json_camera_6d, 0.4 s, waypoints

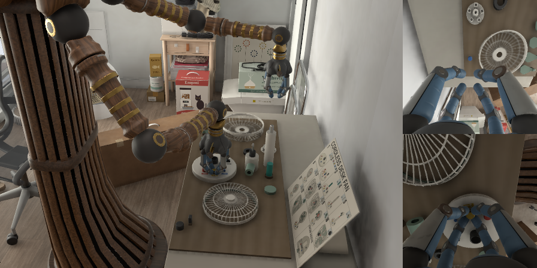R 57 151 1793, 0 86 51, -54 -43 72, 14, tips 0 -16 178, 17 0 177, 0 18 178, -17 1 178. L 357 -199 2043, 0 86 51, -77 33 -55, 33, tips 0 26 179, 26 0 178, 0 -26 178, -27 0 178. Base. Camera 1886, 0 -86 -52
{"right": {"position": [0.057, 0.151, 1.793], "rotation": [-0.842, 0.276, -0.463, -0.539, -0.432, 0.723], "gripper": 0.014, "thumb": [0.000, -0.016, 0.178], "index": [0.017, 0.000, 0.177], "middle": [0.000, 0.018, 0.178], "ring": [-0.017, 0.001, 0.178]}, "left": {"position": [0.357, -0.199, 2.043], "rotation": [0.635, 0.399, -0.661, -0.772, 0.326, -0.545], "gripper": 0.033, "thumb": [0.000, 0.026, 0.179], "index": [0.026, 0.000, 0.178], "middle": [0.000, -0.026, 0.178], "ring": [-0.027, 0.000, 0.178]}, "base": [0.000, 0.000, 0.000]}

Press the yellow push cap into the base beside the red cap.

{"right": {"position": [0.057, 0.149, 1.792], "rotation": [-0.842, 0.277, -0.462, -0.539, -0.433, 0.722], "gripper": 0.000, "thumb": [0.000, 0.001, 0.168], "index": [-0.005, 0.000, 0.162], "middle": [0.000, -0.006, 0.162], "ring": [0.007, 0.001, 0.162]}, "left": {"position": [0.355, -0.192, 2.047], "rotation": [0.634, 0.386, -0.670, -0.773, 0.329, -0.542], "gripper": 0.034, "thumb": [0.000, 0.027, 0.179], "index": [0.027, 0.000, 0.178], "middle": [0.000, -0.027, 0.178], "ring": [-0.027, 0.000, 0.178]}, "base": [0.000, 0.000, -0.001]}
